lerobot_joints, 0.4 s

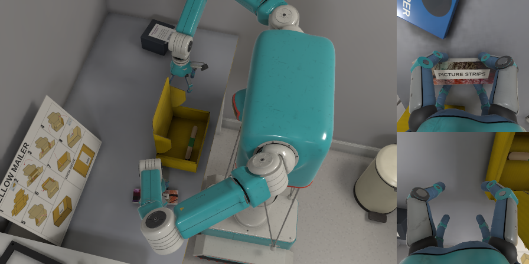R joints 84 58 -95 120 84 -68 34, 377 -203 928, 0 0 -100, 71 71 0, 86, tips 0 -49 123, 50 0 123, 0 50 123, -50 0 123. L joints 67 54 -94 108 71 -62 -54, 388 233 813, 0 0 -100, 61 79 0, 73, tips 0 44 123, 43 0 123, 0 -42 123, -41 0 123. Torso joints 494. Base. Camera 151 814 2283, 8 -51 -86, -98 -18 2
{"right_j1.pos": 84.1, "right_j2.pos": 57.8, "right_j3.pos": -94.5, "right_j4.pos": 119.7, "right_j5.pos": 84.4, "right_j6.pos": -67.9, "right_j7.pos": 34.2, "right_grip.pos": 68, "right_thumb_x.pos": 0.0, "right_thumb_y.pos": -49.3, "right_thumb_z.pos": 123.3, "right_index_x.pos": 50.0, "right_index_y.pos": 0.0, "right_index_z.pos": 123.4, "right_middle_x.pos": 0.0, "right_middle_y.pos": 49.7, "right_middle_z.pos": 123.0, "right_ring_x.pos": -49.7, "right_ring_y.pos": 0.0, "right_ring_z.pos": 123.4, "left_j1.pos": 67.4, "left_j2.pos": 53.7, "left_j3.pos": -94.4, "left_j4.pos": 108.1, "left_j5.pos": 70.8, "left_j6.pos": -62.4, "left_j7.pos": -54.1, "left_grip.pos": 58, "left_thumb_x.pos": 0.0, "left_thumb_y.pos": 44.4, "left_thumb_z.pos": 122.9, "left_index_x.pos": 42.6, "left_index_y.pos": 0.0, "left_index_z.pos": 123.1, "left_middle_x.pos": 0.0, "left_middle_y.pos": -42.4, "left_middle_z.pos": 123.0, "left_ring_x.pos": -41.0, "left_ring_y.pos": 0.0, "left_ring_z.pos": 123.0, "t1.pos": 494.4, "forward.pos": 0.0, "left.pos": 0.0, "turn_left.pos": 0.0}

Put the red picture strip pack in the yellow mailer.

{"right_j1.pos": 84.2, "right_j2.pos": 57.9, "right_j3.pos": -94.5, "right_j4.pos": 119.8, "right_j5.pos": 84.5, "right_j6.pos": -67.9, "right_j7.pos": 34.1, "right_grip.pos": 68, "right_thumb_x.pos": 0.0, "right_thumb_y.pos": -49.4, "right_thumb_z.pos": 123.3, "right_index_x.pos": 50.1, "right_index_y.pos": 0.0, "right_index_z.pos": 123.4, "right_middle_x.pos": 0.0, "right_middle_y.pos": 49.7, "right_middle_z.pos": 122.9, "right_ring_x.pos": -50.2, "right_ring_y.pos": 0.0, "right_ring_z.pos": 123.3, "left_j1.pos": 69.9, "left_j2.pos": 55.2, "left_j3.pos": -94.7, "left_j4.pos": 110.5, "left_j5.pos": 72.7, "left_j6.pos": -63.2, "left_j7.pos": -53.5, "left_grip.pos": 46, "left_thumb_x.pos": 0.0, "left_thumb_y.pos": 35.8, "left_thumb_z.pos": 122.0, "left_index_x.pos": 28.3, "left_index_y.pos": 0.0, "left_index_z.pos": 121.2, "left_middle_x.pos": 0.0, "left_middle_y.pos": -28.5, "left_middle_z.pos": 121.1, "left_ring_x.pos": -28.0, "left_ring_y.pos": 0.0, "left_ring_z.pos": 121.2, "t1.pos": 493.4, "forward.pos": -0.1, "left.pos": 0.0, "turn_left.pos": 0.0}
